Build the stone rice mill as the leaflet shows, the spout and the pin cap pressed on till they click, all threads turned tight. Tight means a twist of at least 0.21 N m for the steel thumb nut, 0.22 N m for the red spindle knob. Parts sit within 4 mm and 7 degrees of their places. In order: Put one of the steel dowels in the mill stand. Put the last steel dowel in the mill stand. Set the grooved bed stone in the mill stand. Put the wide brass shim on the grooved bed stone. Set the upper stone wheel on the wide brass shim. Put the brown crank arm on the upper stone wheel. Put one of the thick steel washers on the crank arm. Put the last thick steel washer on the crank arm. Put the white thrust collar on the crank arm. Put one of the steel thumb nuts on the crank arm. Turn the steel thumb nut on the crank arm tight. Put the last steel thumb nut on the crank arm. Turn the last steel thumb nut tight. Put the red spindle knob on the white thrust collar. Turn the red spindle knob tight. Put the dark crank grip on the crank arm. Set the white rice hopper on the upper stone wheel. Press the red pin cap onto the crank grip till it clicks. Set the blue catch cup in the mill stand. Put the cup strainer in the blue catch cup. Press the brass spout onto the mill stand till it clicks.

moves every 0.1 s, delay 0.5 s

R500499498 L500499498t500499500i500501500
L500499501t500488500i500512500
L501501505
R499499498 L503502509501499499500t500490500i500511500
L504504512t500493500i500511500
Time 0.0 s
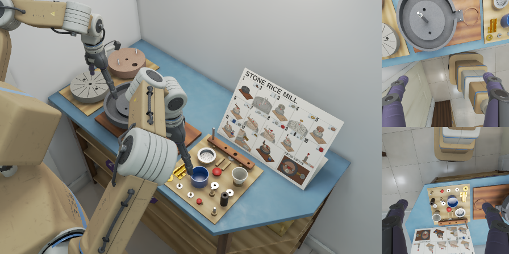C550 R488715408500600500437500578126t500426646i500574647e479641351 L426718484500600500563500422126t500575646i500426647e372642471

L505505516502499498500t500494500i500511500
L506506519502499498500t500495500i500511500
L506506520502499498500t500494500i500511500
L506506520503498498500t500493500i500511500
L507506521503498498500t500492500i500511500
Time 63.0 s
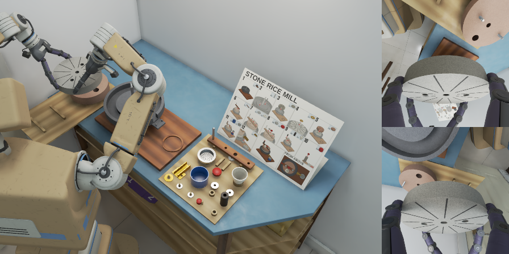C550 R406740514454586523453499412126t500420644i500578645e469692454 L381739523551586492516499599126t500579644i500421644e319690471

R488493500 B522513425
B522513425
B522513427
B520512434
B517510442
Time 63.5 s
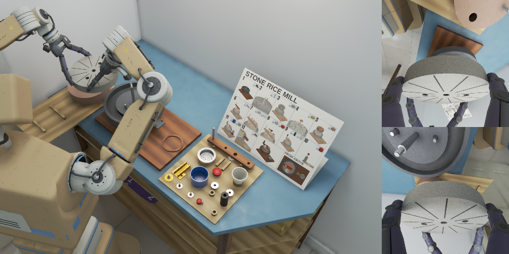C550 R426740514460586532435498424126t500420644i500578645e475692443 L404740528548586482536500593126t500579644i500421645e331690488

B513508453
B509505468
B505503483
hold
hold
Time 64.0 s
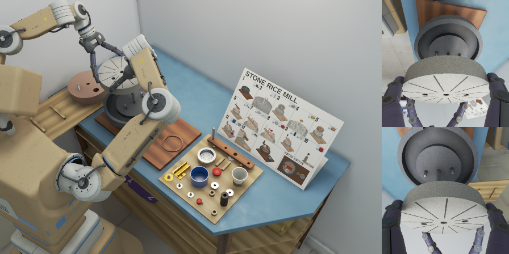C550 R448740508469586541419498442126t500420643i500578645e479692427 L430740527542586470558500582126t500579644i500421645e350690507

hold
hold
L503496490
R487495508502498499500 L501498492498499499500
R484497510501497498500 L497500493497499498500
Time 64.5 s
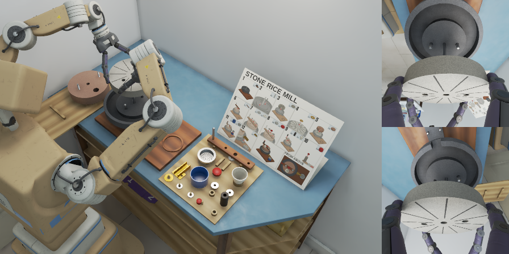C550 R452740506471586543416498445126t500420644i500578645e479692423 L434739526541586469561499579126t500579644i500421645e356690510

R482499512500497498500 L495503495496498497500
R481501512500497497500 L495505495496498497500
R484502510 L498505493
R488502507 L502503491
R490500505
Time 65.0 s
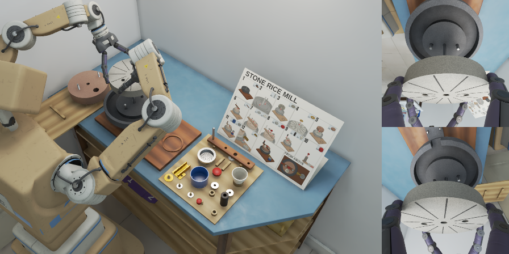C550 R451741507471586541417498444126t500420644i500578645e478691424 L433741526542585468560500580126t500579644i500421645e354690512

hold
L504494489
hold
hold
R490496504 L505496489
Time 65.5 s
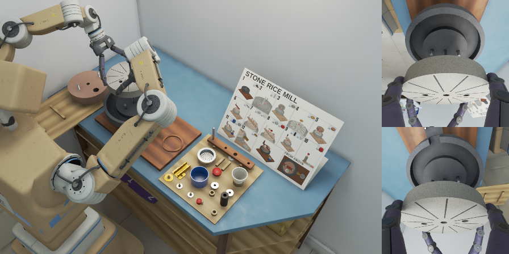C550 R449745509472588539418499443126t500420644i500578645e476692428 L431745528544584467559501581126t500579644i500421645e350692517

R490497504 L505497488
R490499504 L504499488
R489499505 L504499489
R489500505503499500500 L504500489
R490500505 L505499489
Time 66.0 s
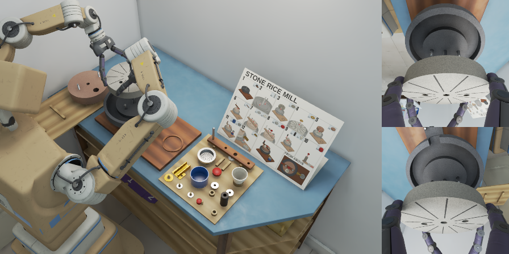C550 R449745509472588539418499443126t500420644i500578645e476692428 L431746528544584467559501581126t500579644i500421645e350692517

R490500505 L505499489
R490499505 L504499489
R489499505 L504499489
R489499505 L504500489
R490499505 L505499490
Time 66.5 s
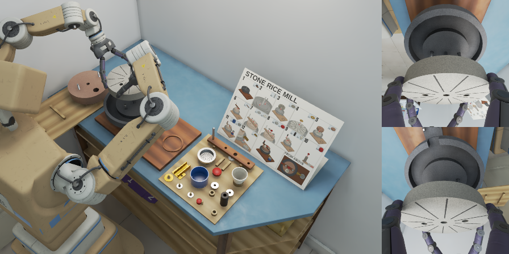C550 R449748509471588539418498443126t500420644i500578645e478694427 L431748528544584467559501581126t500579644i500421645e349694519

R490500506 L505499490
R490500506 L505500490
R490502506 L505502490
R499499500500500500500 L498499499500500500500
hold
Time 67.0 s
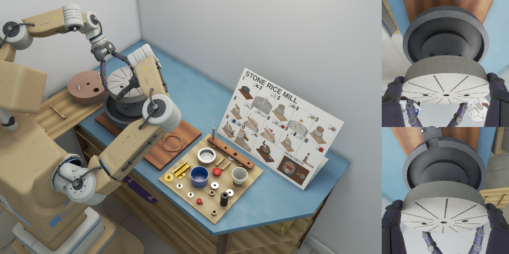C550 R449751509471587539418499443126t500420644i500578645e479696427 L431751528544584467559501581126t500579644i500421644e348695520

hold
Lt500466506i500553504
hold
hold
hold
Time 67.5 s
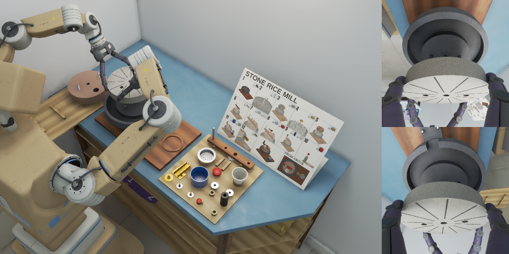C550 R450751508472588539417498444126t500422644i500576646e479697427 L430751529544584468558500581126t500574646i500427647e347695521

R495493502502498500500 L503495493500500498500
R494494502502497500500 L502495492500499498500
R494496501 L502497493
R494498501 L503499493
R494499501 L503500493
R494499501 L503500493
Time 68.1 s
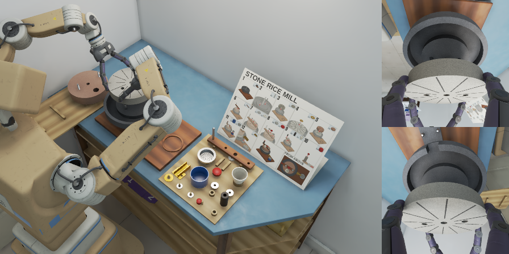C550 R450752508472588538418498443126t500422645i500576646e479697427 L430752529544584468558501582126t500573646i500427647e347696521

R494499502 L503500494
R494499502 L503500494
R494499502 L503500494
R494499501 L503500493
R494500501 L503500493
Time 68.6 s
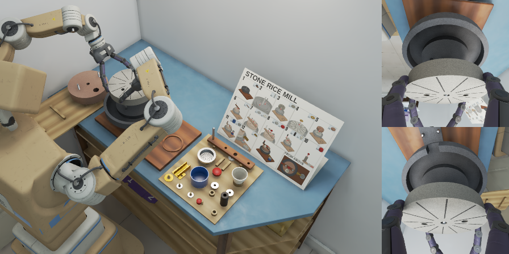C550 R450754508471588538418498443126t500422644i500575646e480698427 L429755529544584469557501582126t500573646i500428647e346697523

R494500501 L503500494
R494499502 L503500494
R494499502 L503500494
R494499501 L503500494
R494499501 L503500494
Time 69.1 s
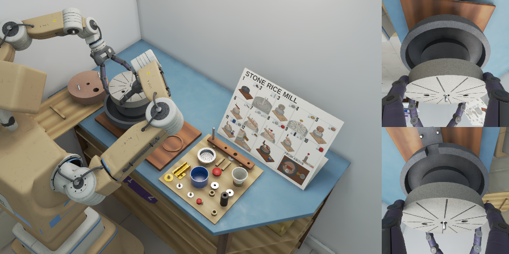C550 R450758508471588538418498443126t500422644i500575646e481700427 L429758529544584469557501582126t500573646i500428647e345698524

R494499501 L503500494
R494499502 L503500494
R494499502 L503500494
R494499502 L503499494
R494499501 L503499494
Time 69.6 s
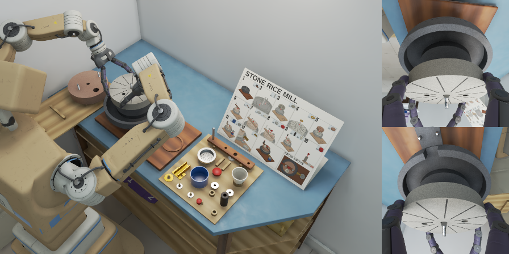C550 R450761508471588538418498443126t500422644i500575646e482702427 L429761529544584469557501582126t500573646i500428647e345700525

R494499501 L503500494
R494499502 L503500494
R494499502 L503500494
R494499501 L503500494
R494499501 L503499494
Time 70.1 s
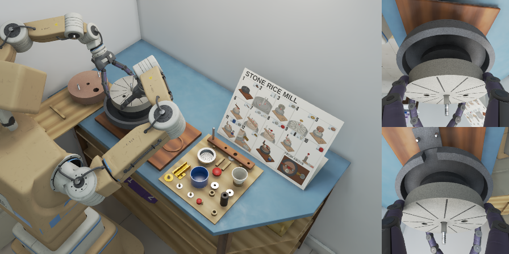C550 R450764508471588538418498443126t500422644i500575646e482703427 L429764529544584469557500582126t500573647i500428647e345702526

R494499502 L503499494
R494499502 L503500494
R494499502 L503500494
R494499502 L503499494
R494499501 L503499494
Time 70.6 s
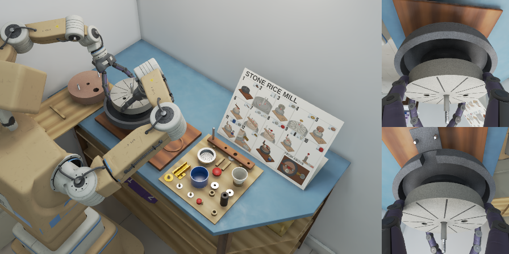C550 R450767508471588538418498443126t500422644i500575646e483705428 L429767529544584469557500582126t500573647i500428647e345704527

R494498501 L503499494
R494498502 L503500494
R494499502 L503500494
R494499501 L503500494
R494499501 L504499494
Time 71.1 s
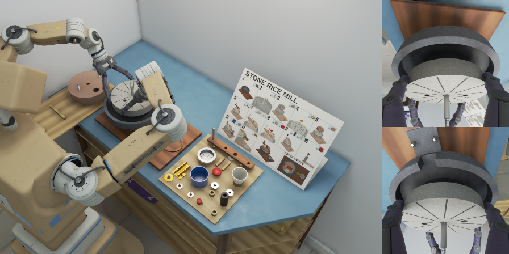C550 R450770508471588538418498443126t500422644i500575646e484707428 L429770529544584469557500582126t500573647i500429648e344705527

R494499502 L504499494
R494499502 L503500494499500499500
R494499502 L503501494
hold
R500499499500500500500 L499499499500500500500
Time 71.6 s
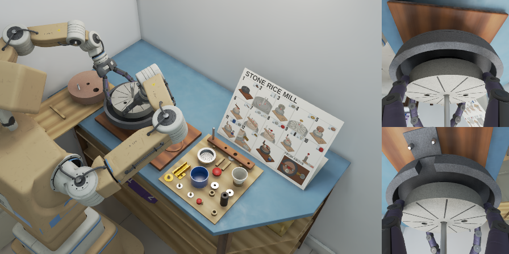C550 R450773508472588538418498443126t500422644i500575646e484709428 L429773529544584469557500582126t500573647i500429648e344707528

hold
hold
Ri500447504
hold
hold
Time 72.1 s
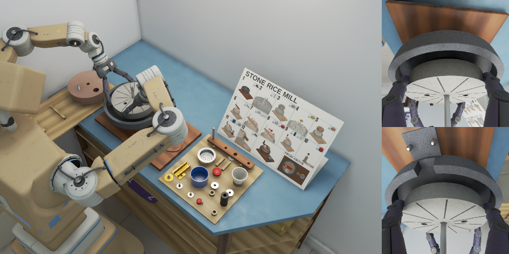C550 R450773508472588539418499443126t500422644i500575646e485709427 L429773529545584469557500582126t500573647i500429648e344707528

Rt500529506i500457505 Lt500474505i500541504
Rt500511503i500482504 Lt500490503i500517504
Rt500499500i500501500 L502499497t500501500i500499500
R498499501 L500499500
R503499496 L496500504
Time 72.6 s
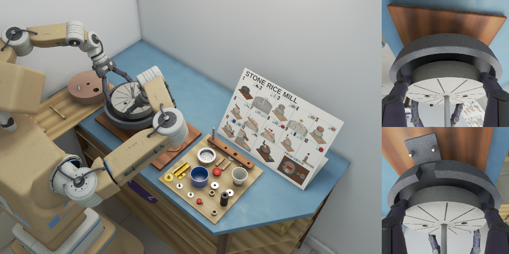C550 R451773506472588538418499443126t500427647i500571647e485709427 L428773530544584470557500582121t500569648i500432649e344707528

R507499491 L491500507
R509498489 L489499508i500503501
R507498490 L491498507t500502500i500499500
R505498492t500499500i500501500 L493498505t500503499i500498499
R503492495 L496490503i500497499
R501485498 L497479500t500502499i500497499
R501481497 L496472496502498503500
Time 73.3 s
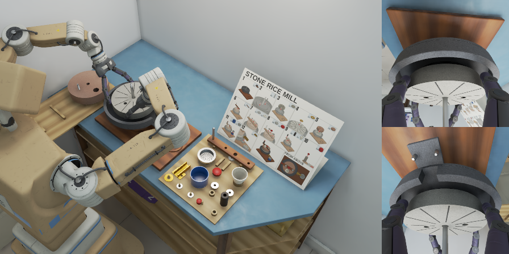C550 R453773505472588539418499443126t500426647i500573647e487710424 L426774532545584469557500582124t500570648i500430648e342708529

R501482493 L493472494504497508500t500501499
R505487483 L487474490505495512500i500499499
R511494471 L482475487506493515500
R514497463 L478475485507491516500
R515498460 L476476484507491516500
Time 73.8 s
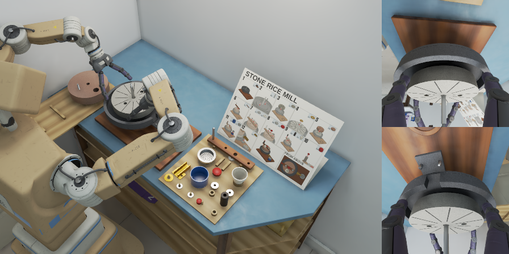C550 R456769502472588539418499443126t500425647i500574647e488708421 L424767534544585471556500583126t500574647i500427647e341703528

R514498462 L476477485508490516500e511471469
R513498465 L476478486508490516500e512469463
R510498471 L478480488508492514500e512475464
R508498475 L480482489507493512500e512480465
R505498482 L483486491506495510500
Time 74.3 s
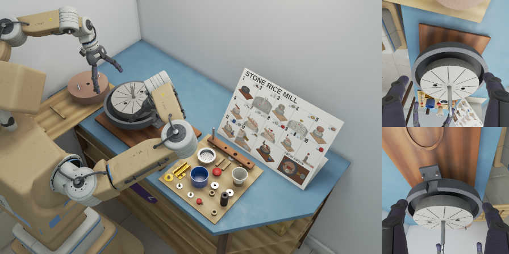C550 R461766490472588539418499443126t500425647i500574647e494708407 L416755529527595483546503589126t500574646i500426647e345688518

R504498488 L485489493504497507500
R502498493 L490493496502498504500
hold
L498500499500500500500
R498499500
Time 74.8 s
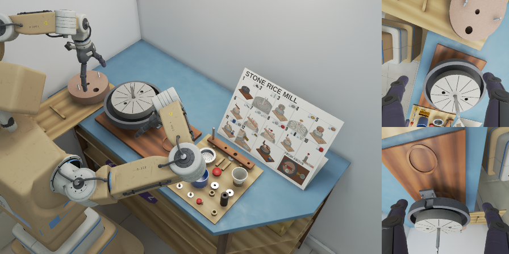C550 R468765473472588539418499443126t500425647i500574647e497710393 L404744523502600500531499595126t500574646i500426646e349675501

hold
hold
hold
R499499500
R499499502
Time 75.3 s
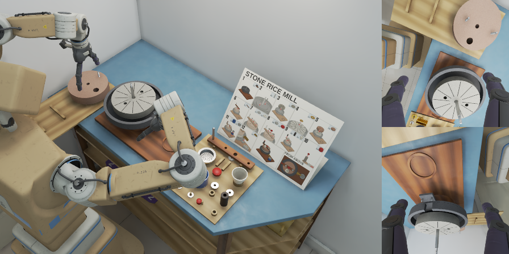C550 R469765471472588539418499443126t500425647i500574647e497710391 L402743522499600502529498596126t500574646i500426646e349674499

R499498502
L498499500
hold
hold
hold
hold
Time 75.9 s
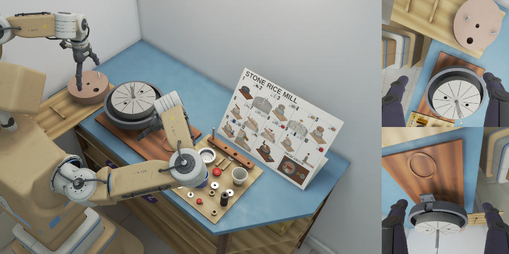C550 R469765472472588539418499443126t500425647i500574647e497710392 L402743522499600502530498596126t500574646i500426646e349674499

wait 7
R500501496500498498500t500506500i500494500
R501504493499495496500t500512499i500488499
R502505490498493495500i500490499
R502505489498491493500t500509499i500490499e498492500
R502506489498491492500t500507500i500489500e497489500
R502506489498490492500t500506500i500488500e497491502
R502505490497489493500t500506500i500488500e497491504
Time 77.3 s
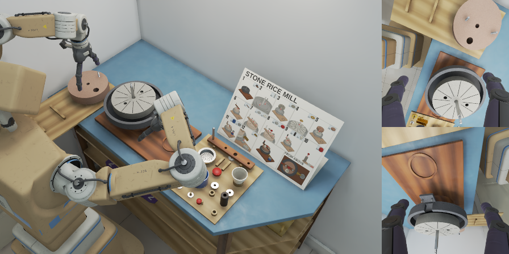C550 R470767470473589537421501439113t500435646i500564647e497710391 L402743522499600502530498596126t500574646i500426646e349674499

R502505490497489493500t500506500i500488496e497490503
R502505490498489493500t500507500i500488491e497492502
R502505490498488493500t500508500i500486485 L498499499
R502505490498489494500t500508498i500488488
R502505491498489494500t500508494i500497493e497491502
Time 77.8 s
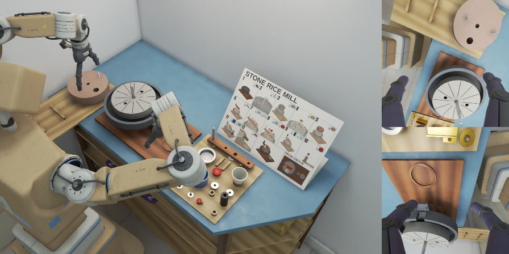C550 R472770464479593529433508426085t500446646i500548646e496706391 L402743522499600502530498596126t500574646i500426646e349674499

R502505491498488494500t500508491i500498498
R501504491498488495500t500511488
R501505490498489495500t500511495i500495499
R502505490497488495500t500508502i500486495
R502505490497488495500t500496503i500499500e498495504
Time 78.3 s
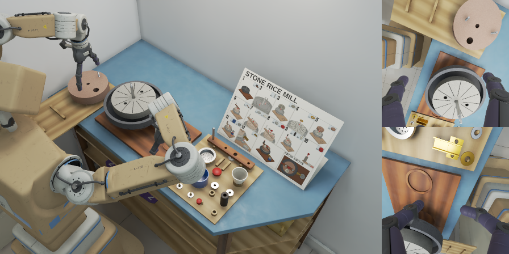C550 R474774459485596522452512413055t500459642i500531631e495702391 L402743522499600502530498596126t500574646i500426646e349674498

R502505491497488495500t500498495i500504501e496491504
R502505491497488495500t500500493e497493504
R502505490496488495500t500503495
R502505490496489495500t500503499i500493498
R502506490496489495500t500508499i500484494
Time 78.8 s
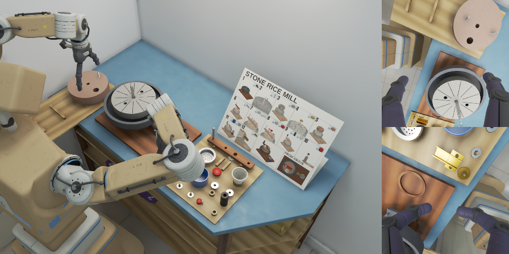C550 R476778454489598514472511405040t500467637i500524629e494700392 L402743522499600502530498596126t500574646i500426646e349674499

R502505490496490496500t500501499i500502500
R502505490496491496500i500508502
R501505491496492497500
R501504492497493497500
R501502494498495498500
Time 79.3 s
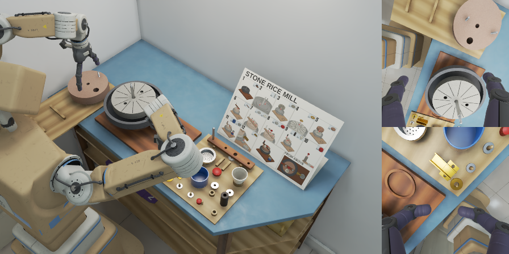C550 R478781449496600506494506400029t500474630i500519627e493698394 L402743522499600502530498596126t500574646i500426646e349674499

R501501495499497499500
hold
hold
R498499500
hold
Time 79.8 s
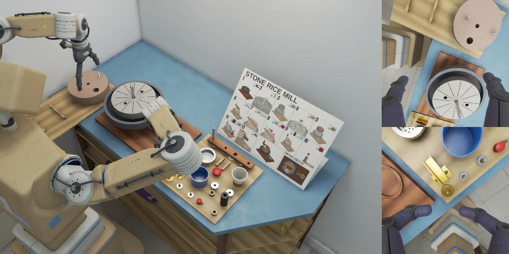C550 R479784445500600501506501400042t500471630i500529630e493698395 L402743522499600502530498596126t500574646i500426646e349674499

hold
R499495499 L498496499
R499490499e502499503 L498491499e503494499
R498485500e503497503 L498485499e503488499
R498480500e503492504 L498480499e504484499
R499476499e502489503 L498477499e505482497
R499471500e501485502 L498472499e505479494
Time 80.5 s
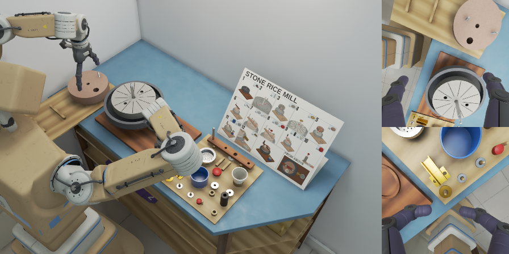C550 R479784444500600500507500400042t500471630i500529630e493698395 L402743522499600502530498596126t500574646i500426646e349674498

R498472500e500483502 L498473500e505480494
R498475500e500482503 L498476500e504481496
R498478499e499481503 L498479500e504482498
R499477500e499479502 L498478500e503481498
R498478499e499479502 L498478499e503482498
